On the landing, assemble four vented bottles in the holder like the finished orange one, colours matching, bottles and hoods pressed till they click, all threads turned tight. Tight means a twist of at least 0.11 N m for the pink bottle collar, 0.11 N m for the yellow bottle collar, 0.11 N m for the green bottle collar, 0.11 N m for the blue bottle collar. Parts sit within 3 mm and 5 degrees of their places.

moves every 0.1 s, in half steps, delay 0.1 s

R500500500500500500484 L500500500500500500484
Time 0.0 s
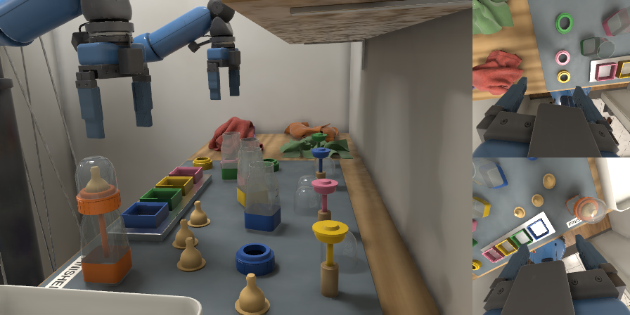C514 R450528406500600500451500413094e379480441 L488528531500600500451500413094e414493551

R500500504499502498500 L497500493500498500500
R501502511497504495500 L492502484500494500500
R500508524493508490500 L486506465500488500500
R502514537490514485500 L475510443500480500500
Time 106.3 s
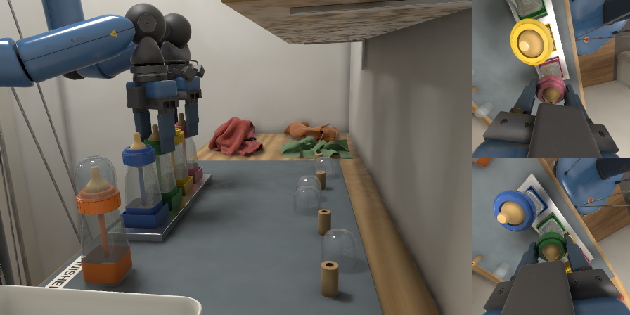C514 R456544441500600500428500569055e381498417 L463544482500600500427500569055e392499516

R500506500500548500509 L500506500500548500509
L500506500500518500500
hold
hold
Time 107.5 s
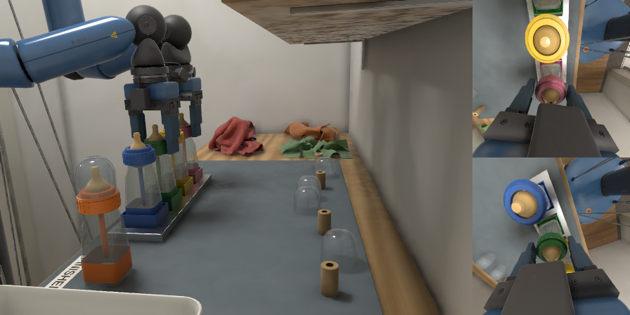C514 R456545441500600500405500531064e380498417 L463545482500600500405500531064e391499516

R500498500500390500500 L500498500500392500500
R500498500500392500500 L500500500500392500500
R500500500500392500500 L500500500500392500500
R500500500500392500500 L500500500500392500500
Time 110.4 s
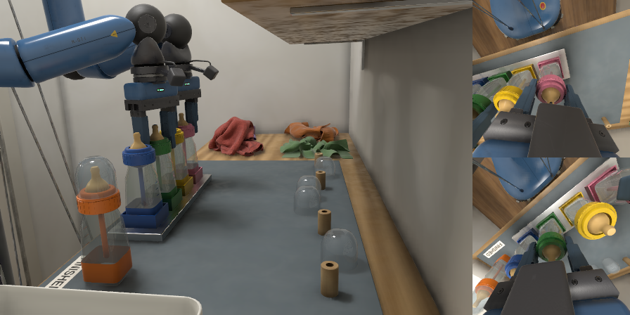C514 R456545441500600500560500580055e380498417 L463545482500600500560500580055e392499516

L500498500500500500496
R500498500500500500496
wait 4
R498498500
hold
hold
R498498500500534500500 L500500500500534500500
R498498500500570500500 L500500500500570500500
R498498500500592500500 L500500500500592500500
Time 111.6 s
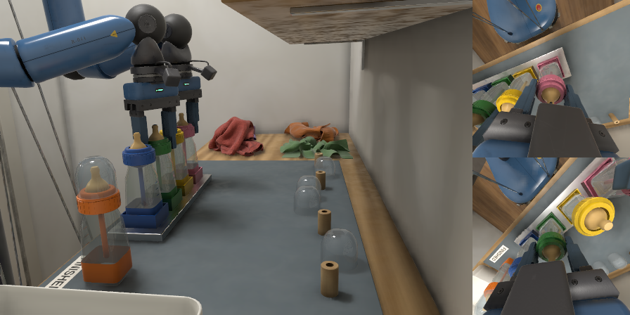C514 R456545441500600500568500573055e380498417 L463545482500600500568500573055e392499516

R498500500500602500500 L500500500500602500500
R498500500500608500500 L500500500500608500500
R500500500500608500500 L500502500500608500500
R500500500500608500500 L500502500500608500500
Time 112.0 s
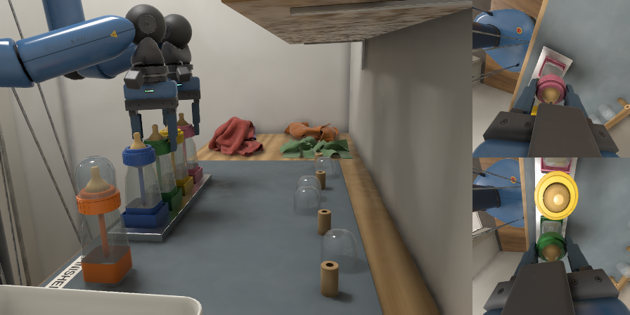C514 R456545441500600500600500508055e380498417 L463545482500600500600500508055e392499516

R500500500500608500500 L500502500500608500500
R500500500500608500500 L500502500500608500500
R500500500500608500500 L498502500500608500500
R500500500500608500500 L498502500500608500500
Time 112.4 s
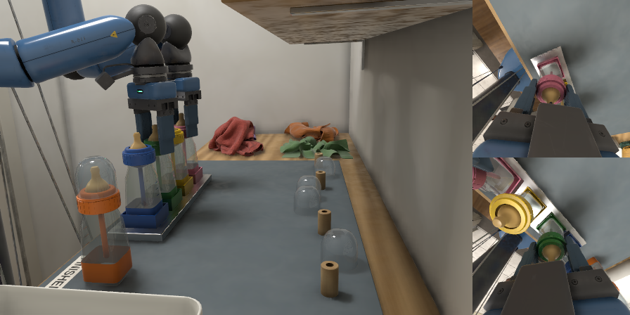C514 R455545441500600500566500425055e380498417 L463545482500600500566500425055e392499516

R500500500500608500500 L498502500500608500500
R500500500500608500500 L498502500500608500500
R500500500500608500500 L498502500500608500500
R500500500500608500500 L498502500500608500500
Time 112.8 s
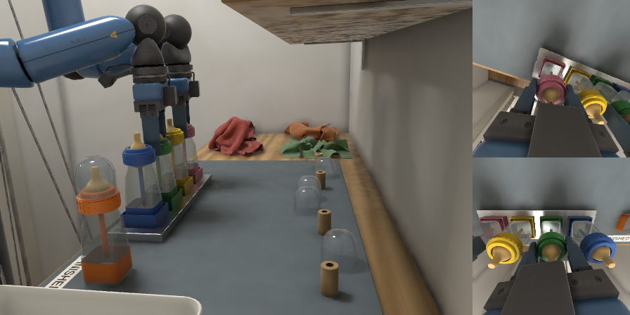C514 R455545441500600500490500400055e380498417 L463545482500600500490500400055e392499516

R500500500500608500500 L498502500500608500500
R500500500500608500500 L498502500500608500500
R500500500500608500500 L498502500500608500500
R500500500500608500500 L498502500500608500500
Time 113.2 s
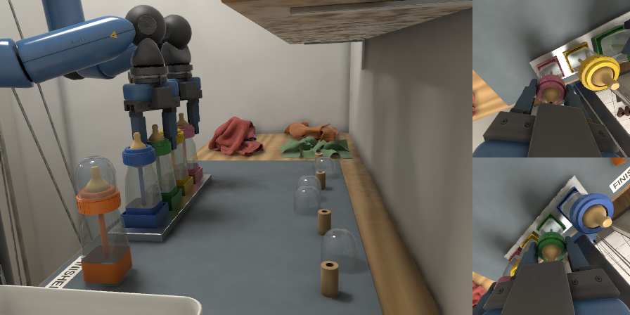C514 R456545441500600500427500431055e380498417 L463545482500600500427500431055e391499516

R500500500500608500500 L498502500500608500500
R500500500500608500500 L500502500500606500500
R500500500500608500500 L500502500500608500500
R500500500500608500500 L500502500500608500500
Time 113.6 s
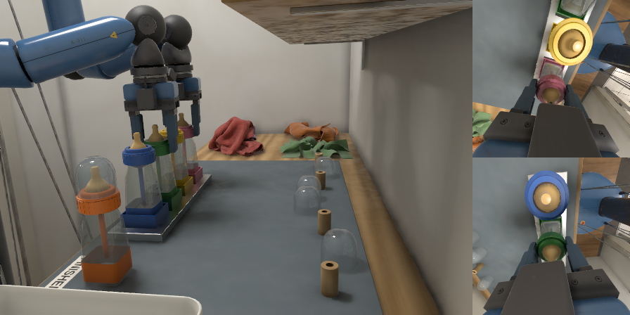C514 R456545441500600500401500517055e380498417 L463545482500600500401500516055e392499516

R500500500500606500500 L500502500500606500500
R498500500500596500500 L500502500500598500500
R498500500500580500510 L500502500500582500510
R498500500500548500509 L500500500500548500509
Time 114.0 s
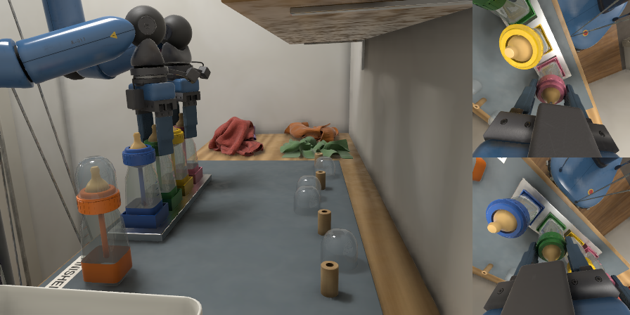C514 R456545441500600500439500579055e380498417 L463545482500600500440500580055e392499516

hold
R498500500500502500500
R500498500
L500500500
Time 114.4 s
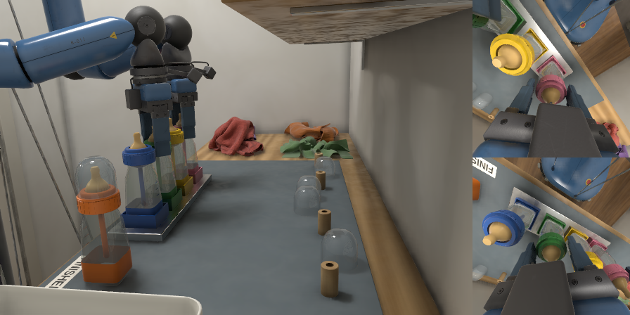C514 R455545441500600500451500587064e380498417 L463545482500600500451500587064e392499516

R500500500500494500500 L500500500500494500500
R500500500500466500500 L500500500500466500500
R500500500500434500500 L498500500500434500500
R500498500500410500500 L498500500500410500500
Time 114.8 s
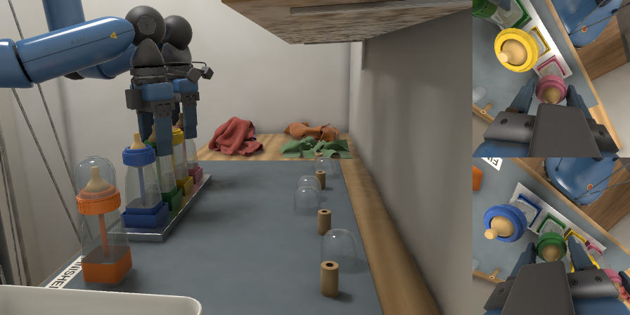C514 R455545441500600500436500577064e380498417 L463545482500600500436500577064e392499516

R500498500500396500500 L500498500500398500500
R500500500500392500500 L500498500500392500500
R500500500500392500500 L500500500500392500500
R500500500500392500500 L500500500500392500500
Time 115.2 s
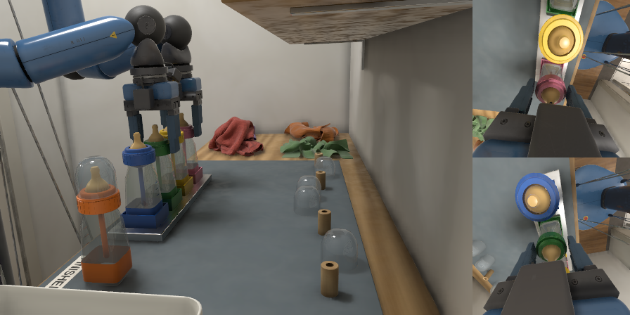C514 R455545441500600500401500510064e380498417 L463545482500600500401500510064e392499516

R500498500500392500500 L500498500500392500500
R500498500500392500500 L500498500500392500500
R500500500500392500500 L500500500500392500500
R500500500500392500500 L500500500500392500500
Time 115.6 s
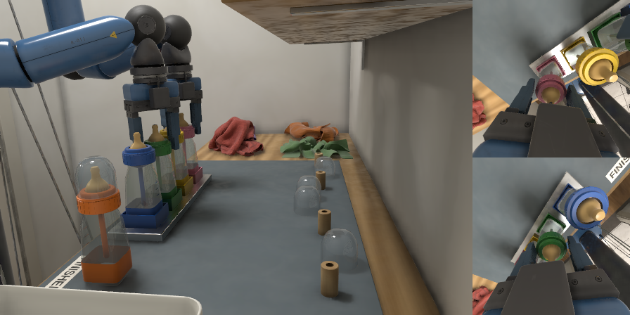C514 R456545441500600500425500434064e380498417 L463545482500600500425500434064e391499516

R500500500500392500500 L500500500500390500500
R500498500500392500500 L500500500500390500500
R500498500500392500500 L500498500500392500500
R500500500498392500500 L500498500500392500500
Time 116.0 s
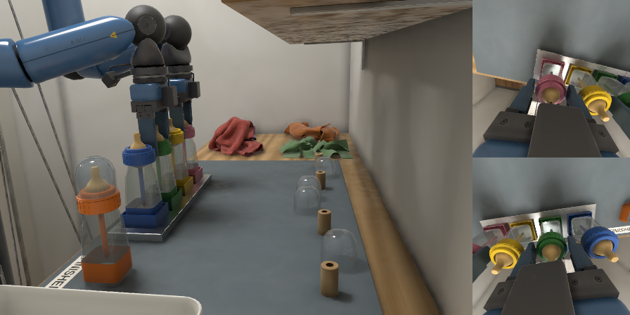C514 R456545441500600500497500400064e380498417 L463545482500600500497500400064e391499516

R498500500498390500500 L500500500500392500500
R498500500500390500500 L498500500500392500500
R500500500500392500500 L498498500500392500500
R500498500500392500500 L500500500500392500500
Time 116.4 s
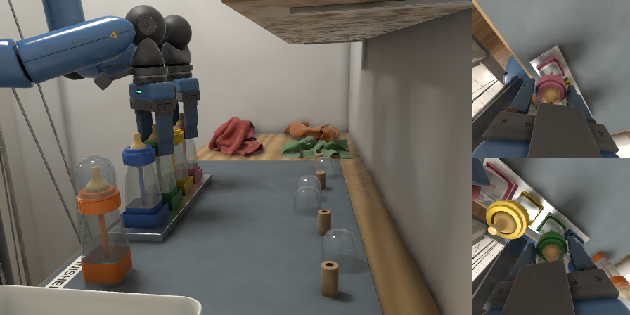C514 R455545441500600500572500430064e380498417 L463545482500600500571500430064e392499516

R500498500500392500500 L500500500500392500500
R500500500500392500500 L500500500500390500500
R500500500500394500500 L500498500500392500500
R500498500500404500500 L500498500500404498500
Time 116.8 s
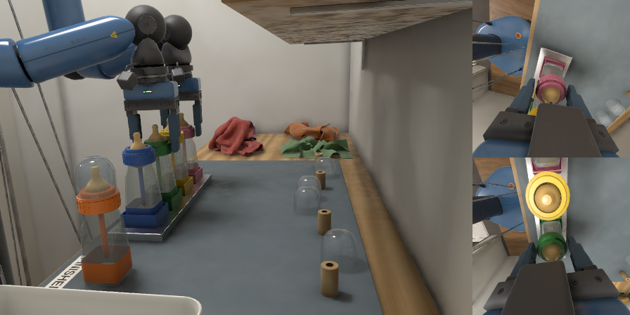C514 R455545441500600500600500504064e380498417 L463545482500600500600500505064e392499516

R500498500500418500500 L500500500500420498500
R500500500500452500500 L498500500500452500500
R500500500500484500500
hold
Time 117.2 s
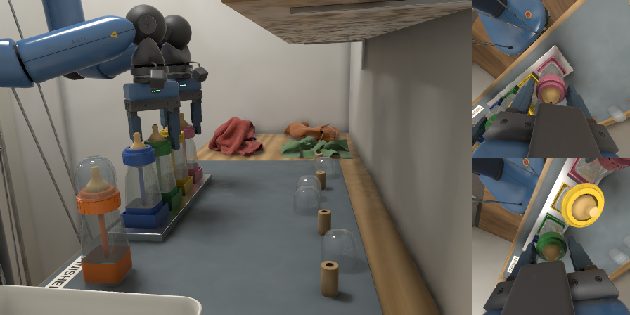C514 R456545441500600500586500551064e380498417 L463545482500600500586500551064e392499516

R500500500500500500488 L500500500500500500489
hold
hold
hold
hold
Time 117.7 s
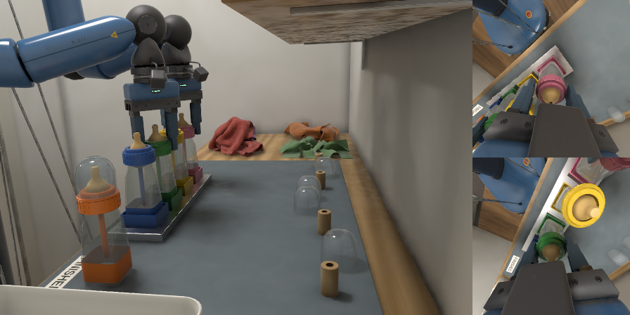C514 R456545441500600500586500551055e380498417 L463545483500600500586500551055e392499516

L500500500500502500496
R500498500500500500496
hold
R500498500500506500500 L500500500500504500500
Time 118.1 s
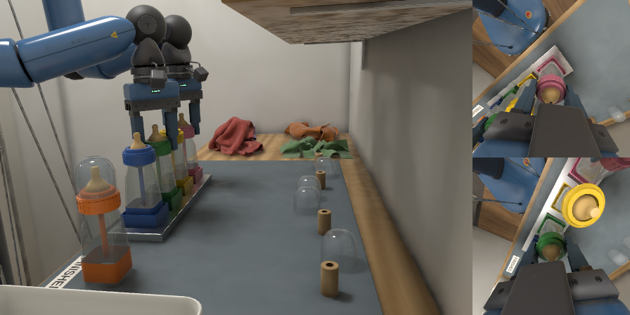C514 R456545441500600500586500551055e380498417 L463545483500600500586500551055e392499516

R500500500500534500500 L500500500500532500500
R500500500500566500500 L500500500500566500500
R500500500500588500500 L500500500500590500500
R500500500500600500500 L500502500500600500500
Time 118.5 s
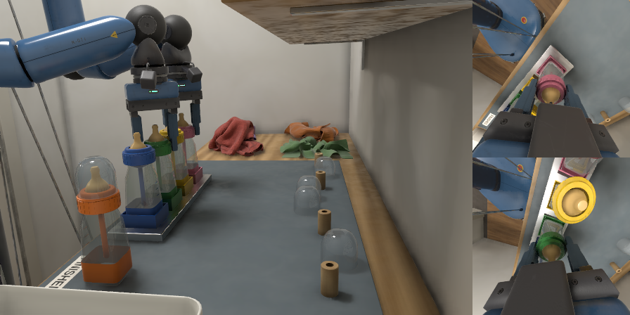C514 R456545441500600500596500527055e380498417 L463545483500600500596500527055e392499516

R500500500500606500500 L500502500500604500500
R500502500500608500500 L500502500500606500500
R500502500500606500500 L498502500500608500500
R500502500500606500500 L498502500500608500500
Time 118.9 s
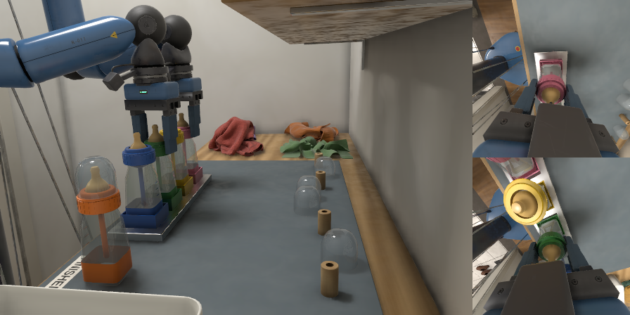C514 R456545441500600500587500451055e380498417 L463545483500600500588500452055e392499516

R500502500500606500500 L498502500500606502500
R500502500500608500500 L498502500500606500500
R500502500500606500500 L498502500500606500500
R500502500500604500500 L498502500500604502500
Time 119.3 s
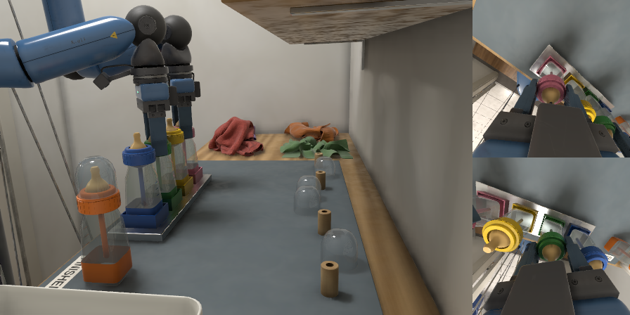C514 R456545441500600500525500403055e380498417 L463545482501600500525500403055e391499516

R500502500500596500500 L498502500500596502500
R500500500500582500500 L498502500500582500500
R500500500500550500505 L498500500500550500500
L498500500500520500507
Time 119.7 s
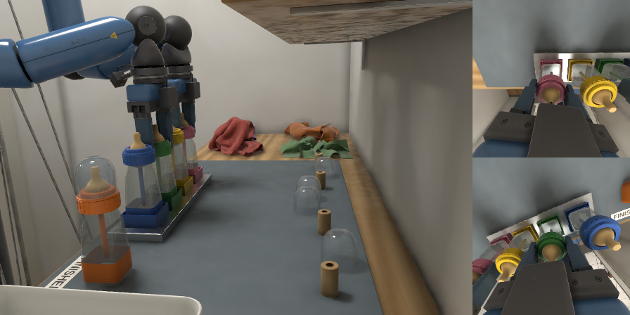C514 R456545441500600500457500410055e380498417 L463546482500600500457500410056e391499516

R498500500500506500500 L500500500500506500506
hold
hold
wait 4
R498500500500512500500 L500500500500510500500
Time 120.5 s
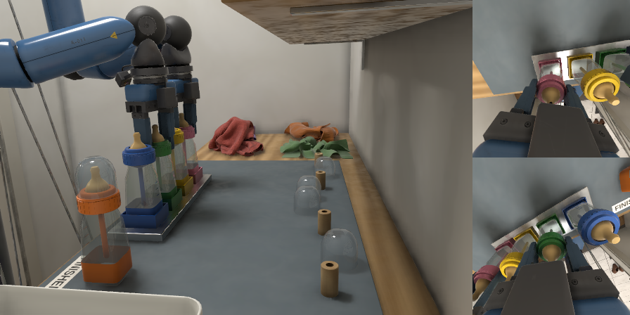C514 R456545441500600500451500413055e380498417 L463546482500600500450500413055e391499516

R498500500500522500500 L500500500500518500500
R500500500500526500500 L500500500500524500500
R500500500500524500500 L498500500500524500500
L500500500500518500500
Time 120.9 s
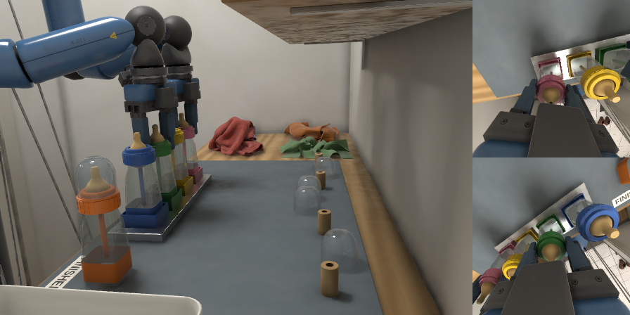C514 R455545441500600500442500418056e380498417 L463546482500600500443500418056e391499516

L500500500
R500500498500504500500
hold
R500500498500504500510 L500500500500504500510
R500500498500504500509 L500500500500504500509
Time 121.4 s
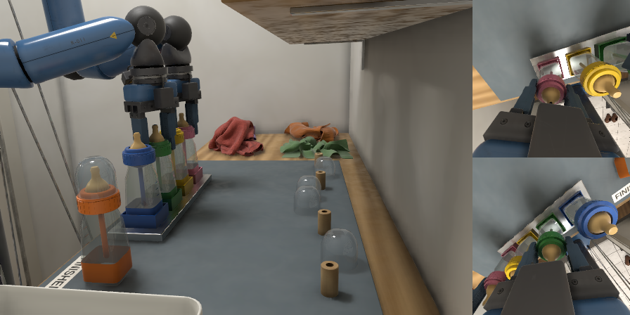C514 R455545441500600500438500421055e380498417 L463546482500600500438500422055e391499516

hold
hold
R500498500 L500498500
R500488502 L500490500500500500500
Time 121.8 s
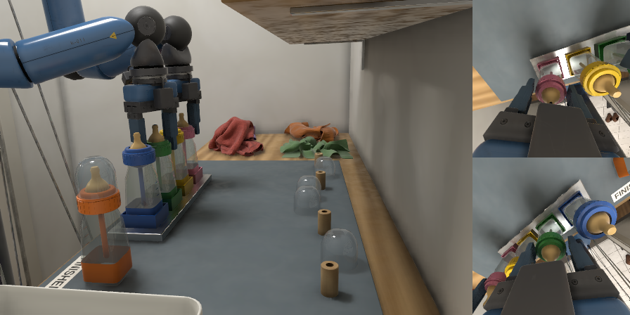C514 R455545441500600500437500422064e380498417 L463546482500600500437500423065e391499516

R500478502 L500478500
R500462500 L500460500
R500450498500496500500 L500448498500498500500
R499454492500488500500 L497454492500490498500
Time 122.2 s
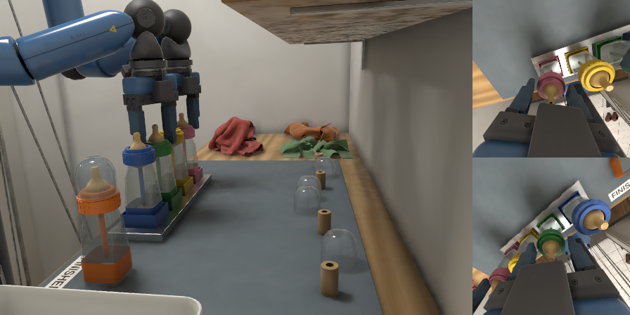C514 R455541441500600500437500423064e381498417 L463541482500600500437500422064e392499516

R497464486500480498500 L497466486498480496500
R496472480501474494500 L496472480495474494500
R493476477501470492500 L495472476495470492500
R493478475501466492500 L493476475495466494500
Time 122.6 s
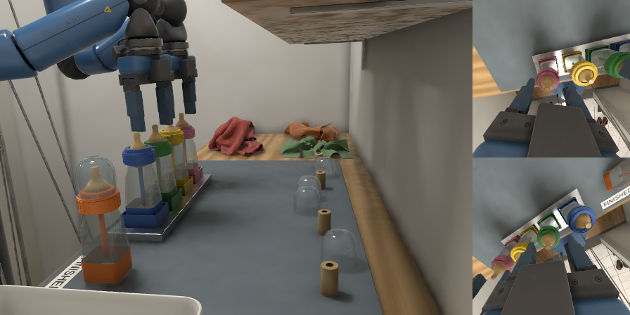C514 R455532438503600501448502415064e380498416 L463532480503600498448500415064e393499515

R495482470499466492500 L493482471494466497500
R494488466497466494500 L496490466494466499500
R494494464496466496500 L496498464496466502500
R494504464496466500500 L496506464498466504500
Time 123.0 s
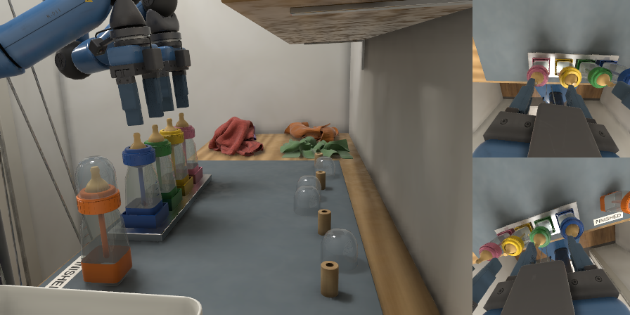C514 R454528433508600502469504405064e376498415 L461528474507600496468498405064e393498515

R496512466496466504500 L494512466501466506500
R497518470497466506500 L495518470503466508500
R495522472497466506500 L495520472503466508500
R496524478497470508500 L496522478503470506500
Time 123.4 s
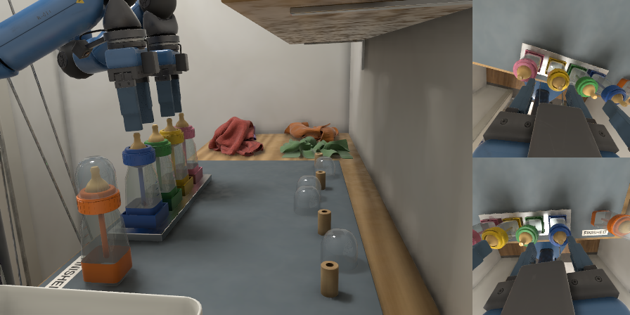C514 R453530425505600501498501400064e375499414 L460531466504600498497498400064e397498511

R496528484497476508500 L496526482503476506500
R497538490498486504500 L497538490502484504500
R497546494498494502500 L498546496500492500500
R500540498500498500500 L498540500
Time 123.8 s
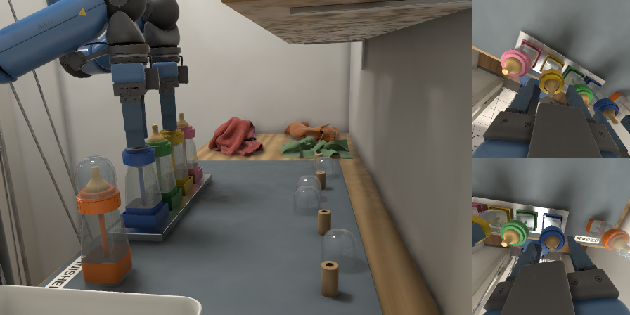C514 R452537421500600500516500401064e375499413 L459537462500600500516500401064e398498509

R500526500 L500528500
R498514500 L500514500
hold
hold
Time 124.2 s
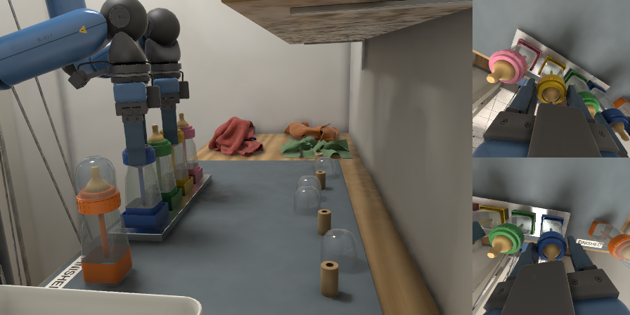C514 R452544420500600500517500401064e373499413 L459544462500600500517500401064e397498510

hold
R502498500500468500500 L500498500500468500500
R502498500500434500500 L500498500500434500500
R500498500500414500500 L500498500500416500500
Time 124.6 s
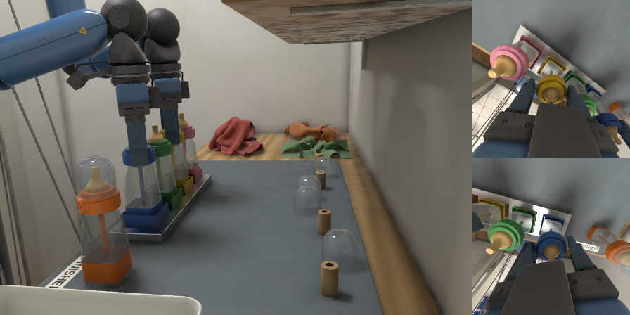C514 R452544420500600500533500406064e373499413 L459544462500600500533500406064e397498511

R500500500500406500500 L500498500500406500500
R500500500500402500500 L500500498500400500500
R500500500500398500500 L500500498500398500500
R500500500500398498500 L500500500500400500500
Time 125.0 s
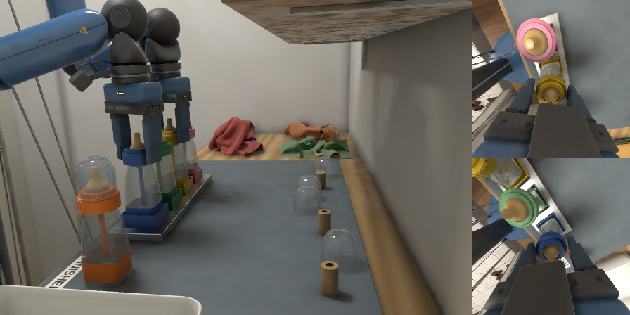C514 R452544420500600500587500451064e374499413 L459544462500600500587500451064e397498510

R500498500500400498500 L500498500500400500500
R500498500498400500500 L500498500500398500500
R500500500498400500500 L500500500500400500500
R500500502500410500500 L500500500500410500500
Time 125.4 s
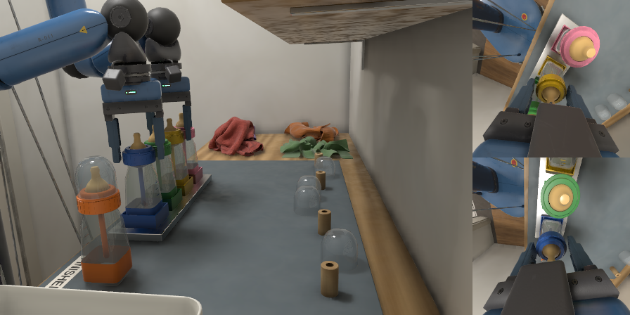C514 R452544420500600500597500525064e373499413 L459544462500600500597500525064e397498510

R498500500500426500500 L500500500500426498500
R500500500500456500500 L498500500500456498500
R500500500500484500500
L500498500500498500500
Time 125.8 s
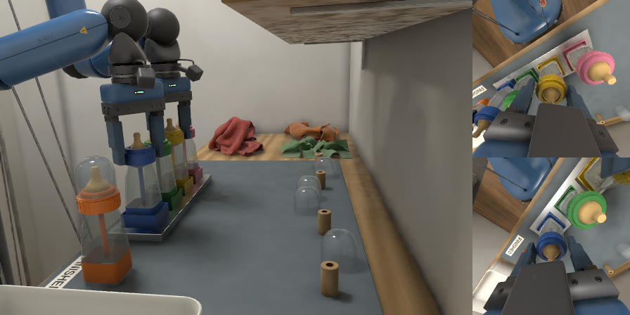C514 R452544420500600500577500564064e373499413 L459544462500600500577500564064e397498511

R500498500500500500488 L500498500500500500488
L500500500
R500500500
hold
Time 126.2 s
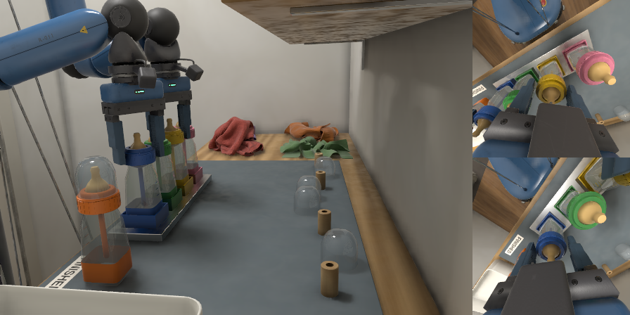C514 R452544420500600500576500565064e374499413 L459544462500600500576500565064e397498511

hold
hold
R500500500500506500500 L500500500500506502500
R500500500500534500496 L500500500500534502496
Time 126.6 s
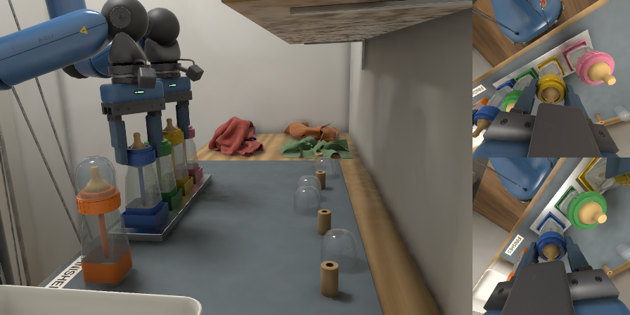C514 R452544420500600500576500565055e373499413 L459544462500600500576500565055e397498511

R500502500500568500500 L498502500500566500500
R500502500500590500500 L498502500500590500500
R500504500500602500500 L500504500500602500500
R500504500500606500500 L500504500500606500500
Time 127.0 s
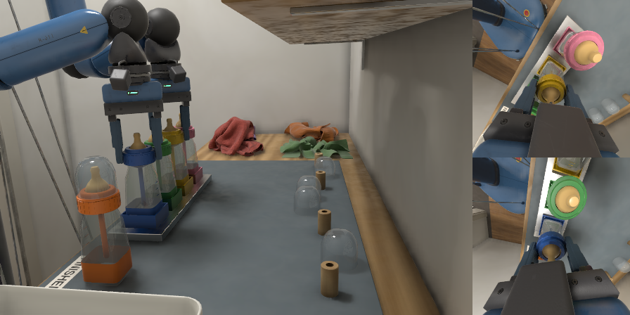C514 R452544420500600500599500516055e374499413 L459544462500600500599500516055e397498510

R500506500500608500500 L500506500500608500500
R500506500500608500500 L500506500500608500500
R500506500500608500500 L500506500500608500500
R500506500500608500500 L500506500500608502500
